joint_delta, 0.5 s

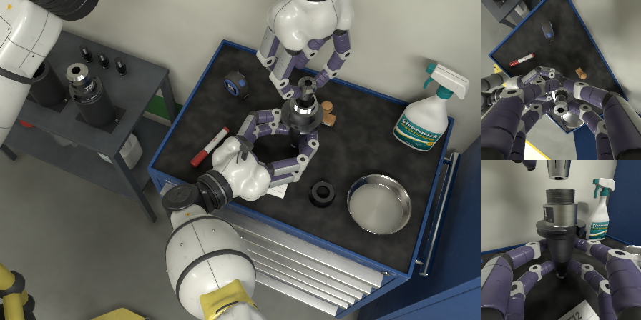R joints 107 -14 -119 90 19 -71 -150, 815 319 1036, 93 34 -16, 35 -94 0, 54, tips 29 -39 235, 29 41 235, -29 32 234, -29 -31 233. L joints 120 29 -101 62 -68 105 40, 820 353 1225, 0 -2 -100, 99 13 0, 7, tips 29 18 230, 29 -15 229, -29 -28 234, -29 29 234. Torso joints 582. Camera 512 -135 1987, 14 41 -90, 94 -35 -1

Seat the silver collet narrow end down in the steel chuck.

R499499499499497497502485t500513497i500481495m500492498r500506498 L500500501500501500500513t500509503i500490504m500505499r500495499
